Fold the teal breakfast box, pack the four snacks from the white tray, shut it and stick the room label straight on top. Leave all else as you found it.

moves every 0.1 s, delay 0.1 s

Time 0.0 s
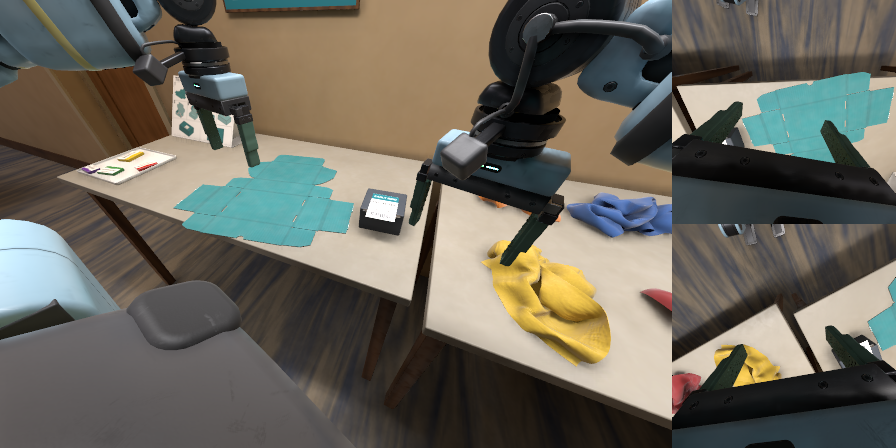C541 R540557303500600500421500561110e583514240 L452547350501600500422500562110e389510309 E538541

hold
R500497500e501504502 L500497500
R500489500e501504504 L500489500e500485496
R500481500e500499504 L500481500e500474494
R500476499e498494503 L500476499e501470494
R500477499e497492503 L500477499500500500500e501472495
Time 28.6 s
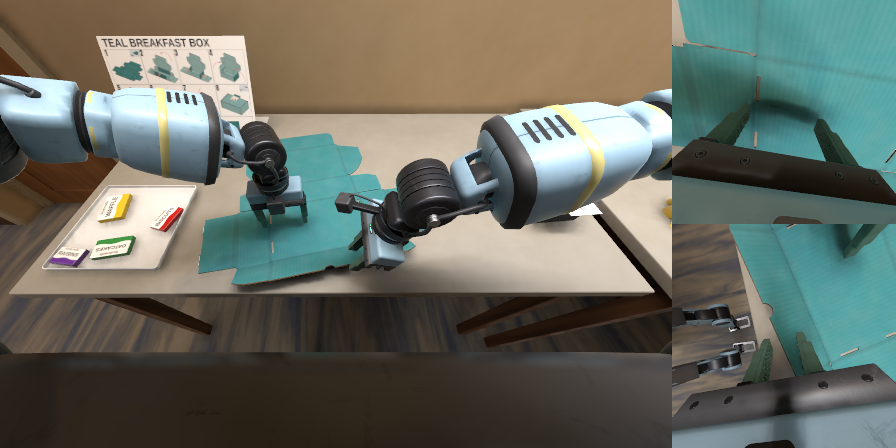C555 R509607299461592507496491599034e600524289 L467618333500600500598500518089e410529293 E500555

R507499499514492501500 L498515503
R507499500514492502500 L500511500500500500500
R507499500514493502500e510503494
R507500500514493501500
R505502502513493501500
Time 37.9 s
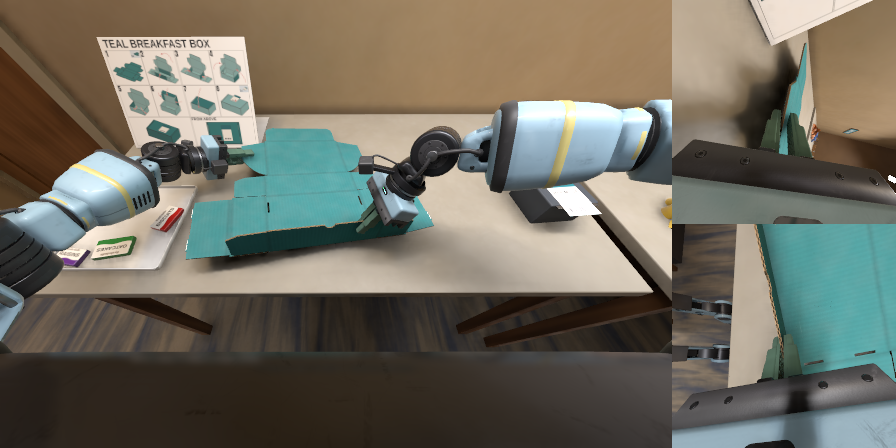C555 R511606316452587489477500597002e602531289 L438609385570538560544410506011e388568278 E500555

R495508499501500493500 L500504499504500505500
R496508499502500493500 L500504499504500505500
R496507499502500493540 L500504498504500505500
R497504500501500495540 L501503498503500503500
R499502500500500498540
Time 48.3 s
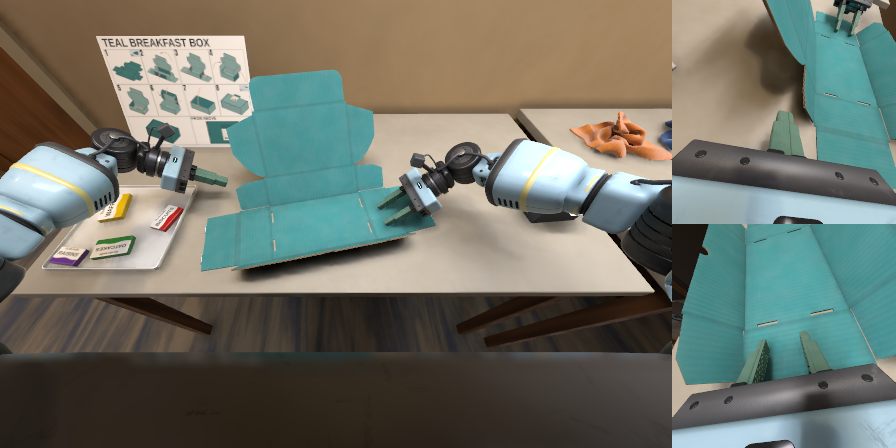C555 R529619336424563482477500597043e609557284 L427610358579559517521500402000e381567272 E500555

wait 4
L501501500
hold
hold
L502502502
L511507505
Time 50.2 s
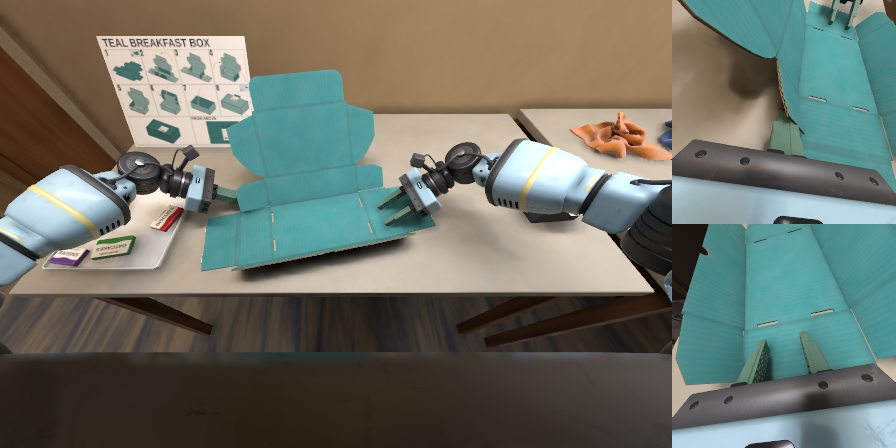C555 R529619336424563482477500597043e609558284 L442615345578559520523501403000e372568261 E500555

L530485484501499500500
L534490494501498500500
L535496501e508498513
L533501508501499500500
L528505514501499500500
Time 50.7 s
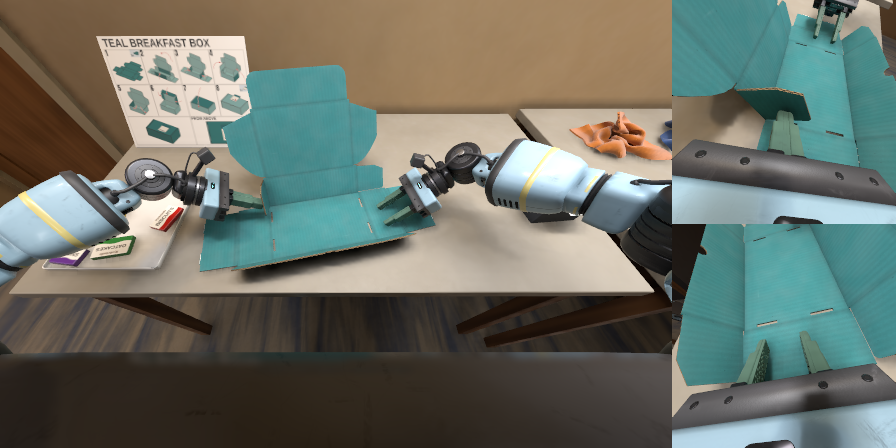C555 R529619336425563482477500597043e609558284 L456609339578559523526503403000e372566262 E500555

L521508516501498500500
L515509516
L510509514501499501500
L506508512
L503505508500499500500
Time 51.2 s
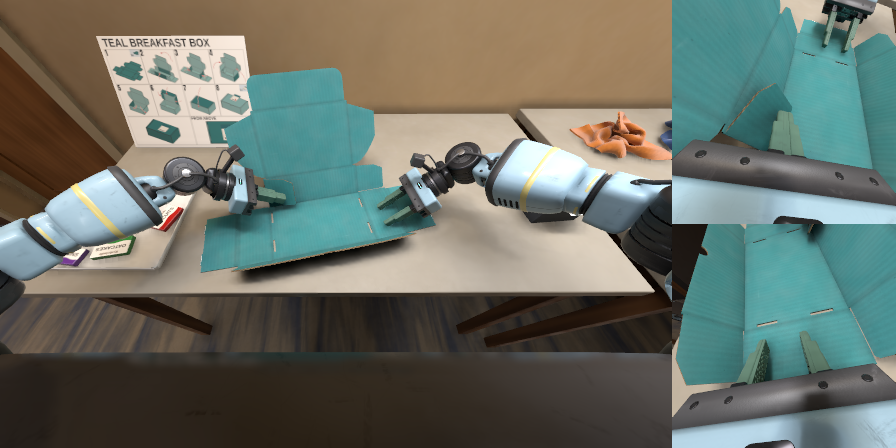C555 R529619336425563482477500597043e609557284 L467613347577559526528505404000e380569270 E500555

hold
hold
hold
hold
L497497494500501500500
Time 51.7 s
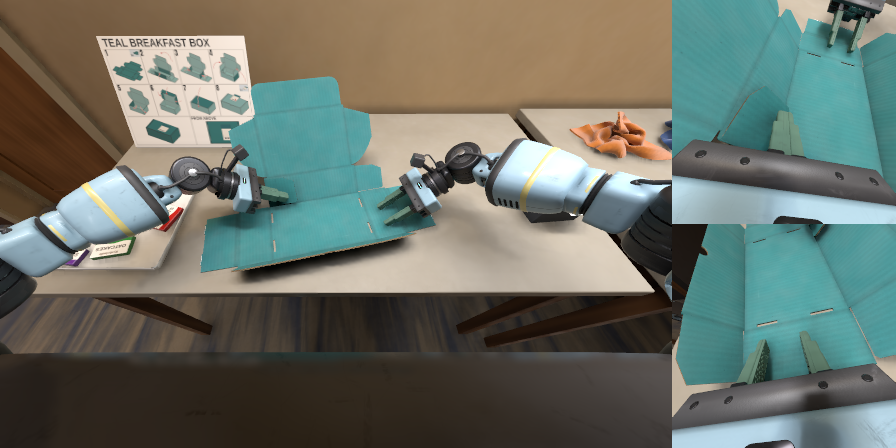C555 R529619336425563482477500597043e609557284 L468614348577559527529505404000e382570271 E500555

L492492487
L486490483499501500500
L481491483498502500500
L475494486
L472496487499502500500
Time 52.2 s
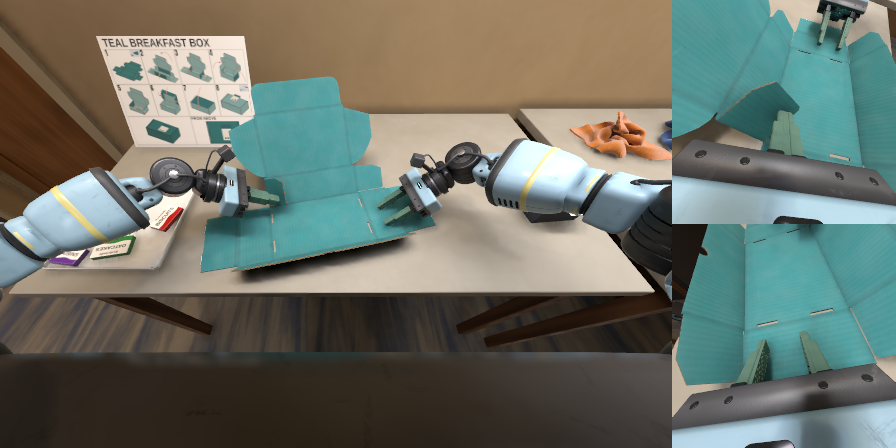C555 R529619336424563482477500597043e609557284 L462610342577559524527504404000e375567265 E500555

L473492478498502502500
L476487467497501505500
L477484462498501507500
L479484460498501507500
L482486459497501507500
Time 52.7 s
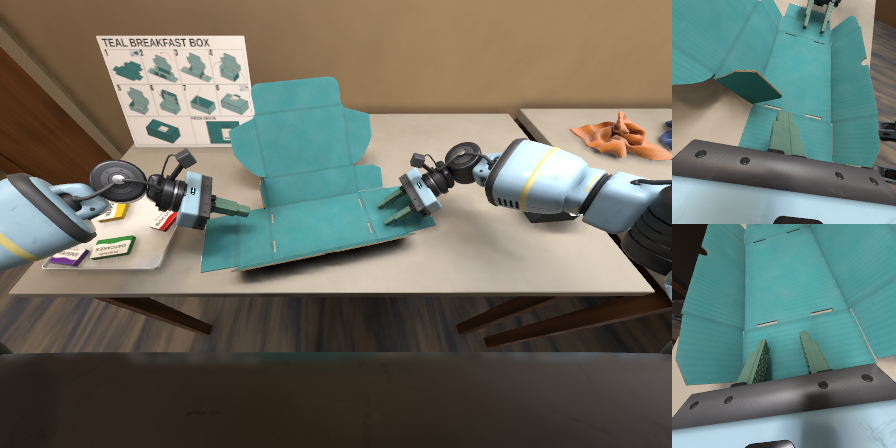C555 R529619336424563482477500597043e609557284 L448604327574564521525503403000e364560252 E500555

L487489457497501507500
L497493455497501507500
L505497453497501507500
L509500453497501507500
L511504456497501507500
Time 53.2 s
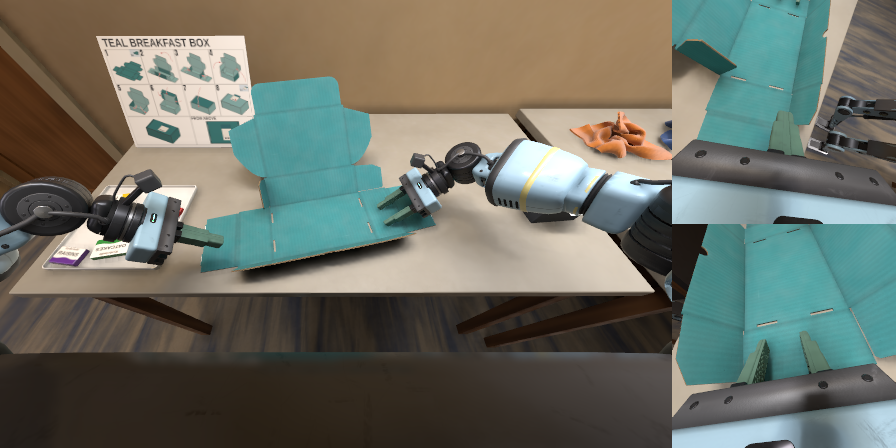C555 R529619336424563482477500597043e609557284 L443599300564575517524502403000e356549233 E500555

L515515466498501506500
L518528479498501506500e505509514
L520537495497501507500
L517538509497501506500
L507526519
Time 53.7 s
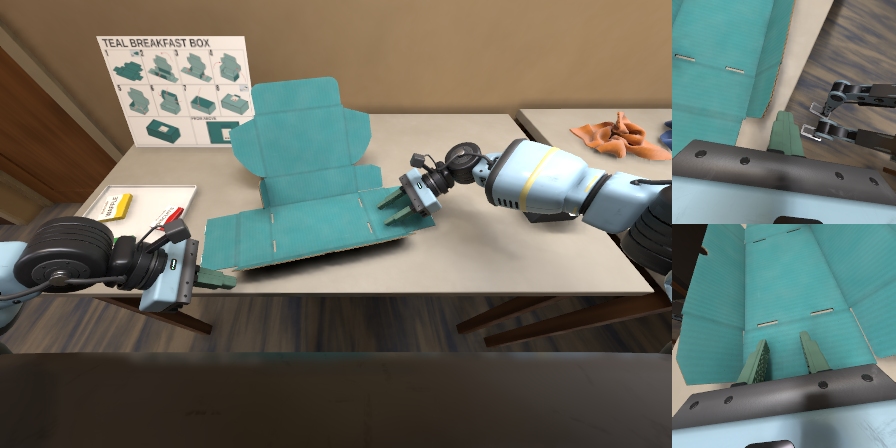C555 R529619336425563482477500597043e609558284 L452612288554583512522500402000e359556242 E500555

L496510525500500499500
L491501527501500498500
L491499528500501497500
L495495531500501495500
L500490533500501493500
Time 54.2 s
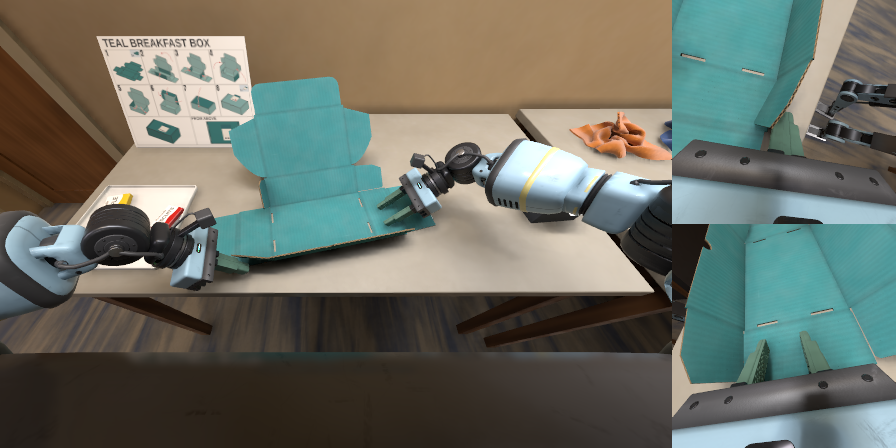C555 R529619336425563482477500597043e609558284 L450616302556582511521499402000e361558247 E500555

L510487532500501492500
L519487529500501492500e512505522
L527491523500501492500e514507523
L531496516500501493500e515510521
L532501508500501493500e514512517
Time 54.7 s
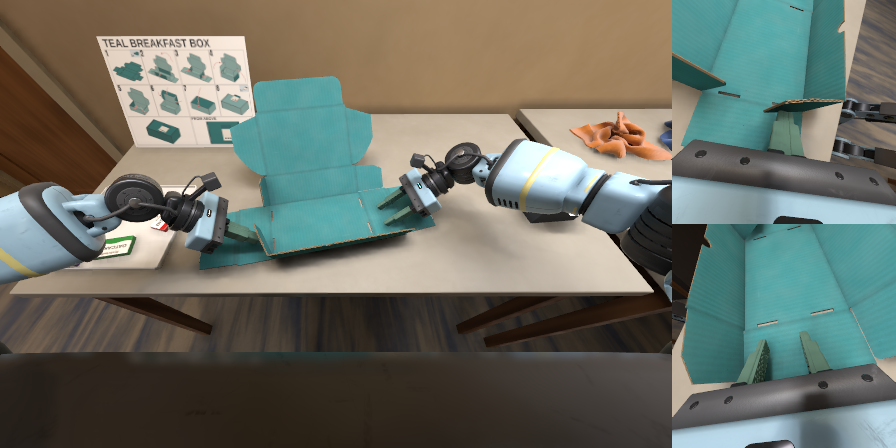C555 R529619336425563482477500597043e608558284 L458610315567574509518496402000e366561256 E500555

L531504501500501493500
L526507495500501494500
L521508491501501495500
L516509490500501496500
L512508492
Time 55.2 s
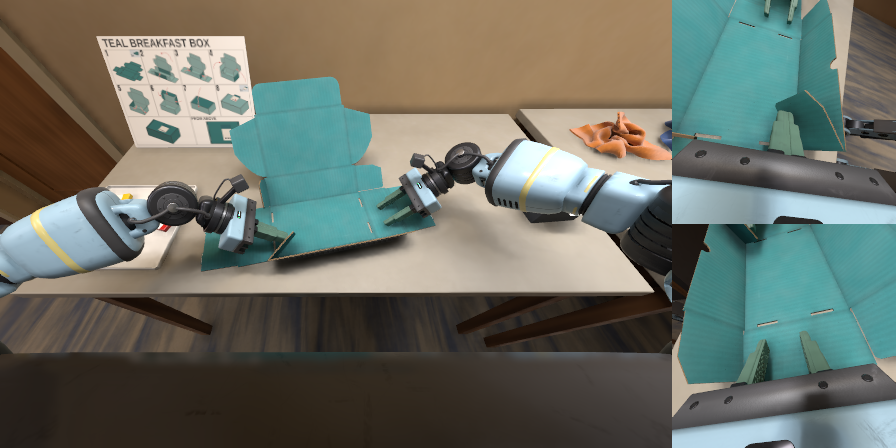C555 R529619336424563482477500597043e608558284 L472612315575566508515495401000e372567261 E500555

L506504496500501499500
hold
hold
hold
hold
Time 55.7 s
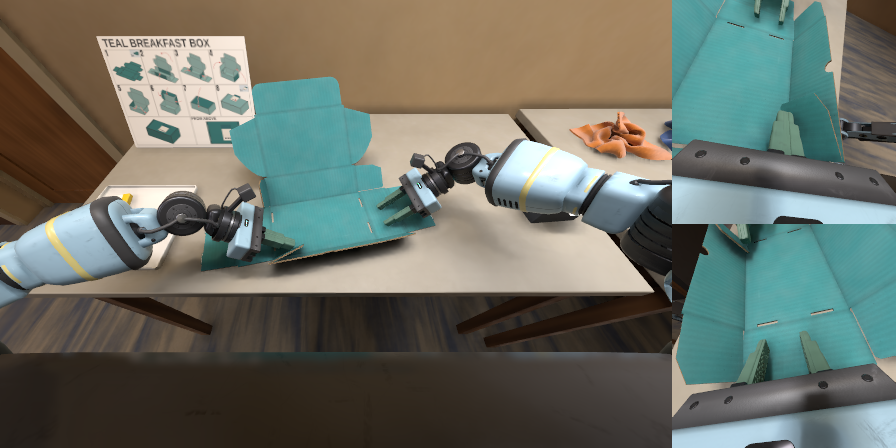C555 R529619336424563482477500597043e609558284 L476614313577564507514494401000e373569261 E500555

L494497506500499501500
L487493511500499503500
L479491512500499505500
L474492510500498506500
L470495504500498507500
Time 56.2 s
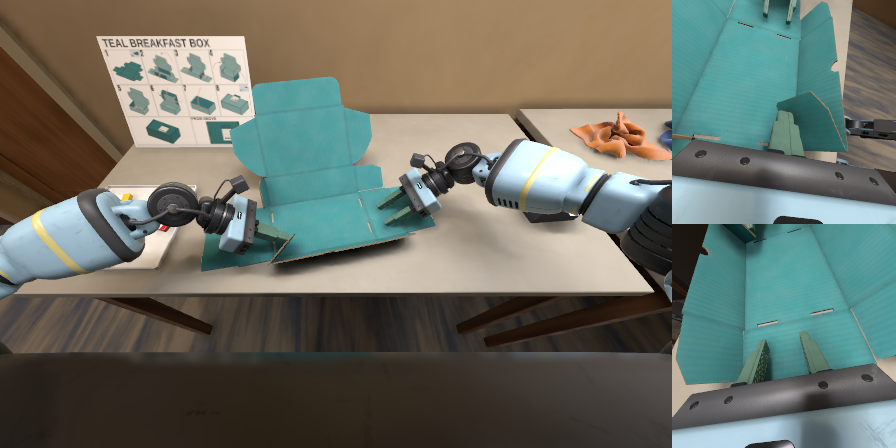C555 R529619336424563482477500597043e608558284 L470612316574567508516495401000e372566261 E500555

L469494499500499507540
L469482500500499506540
L475468501500499505540
L498464496500499505540e496481501
L522467490500499504526e505487513
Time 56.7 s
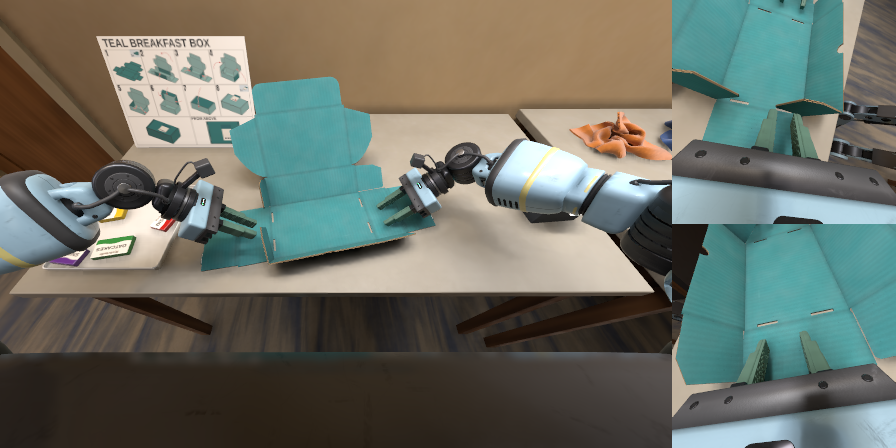C555 R529619336425563482477500597043e609558284 L454603317566575511519497402027e365558255 E500555

L539478485500500504500e512494522
L545489483500499504500e518498528
L547499482500499504500
L547507482500499504500
L544517488500499503500
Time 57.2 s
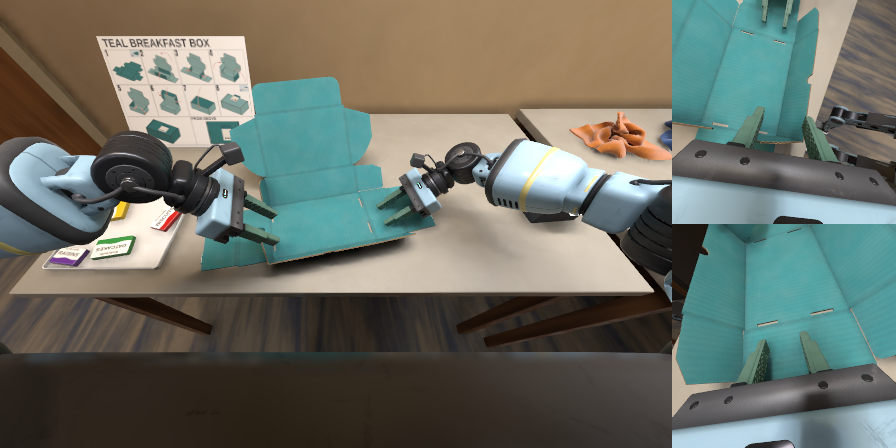C555 R529619336425563482477500597043e609558284 L476593308559580512521500402053e375556270 E500555

L541527494500500502500
L536536501499500501500
L529537507500500500460e526519515
L513524520500500500460
L499508529500500500460
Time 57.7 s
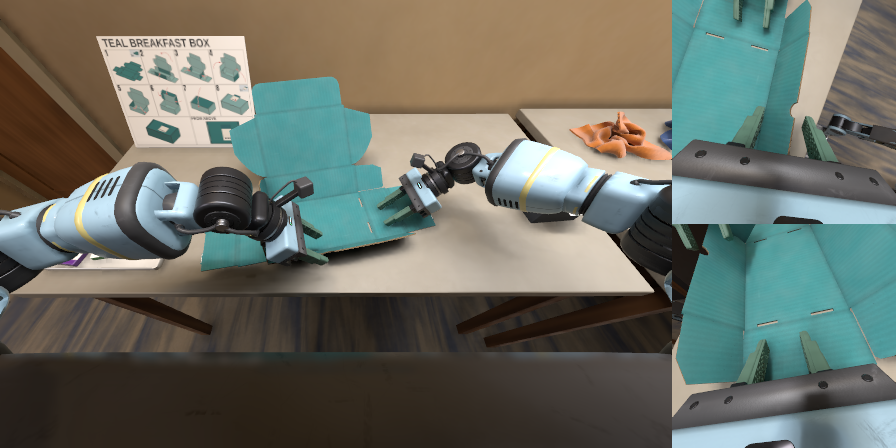C555 R529619336424563482477500597043e608558284 L494607306556582512521500402053e388564280 E500555

L494501522500499500461
L497502510
hold
hold
hold
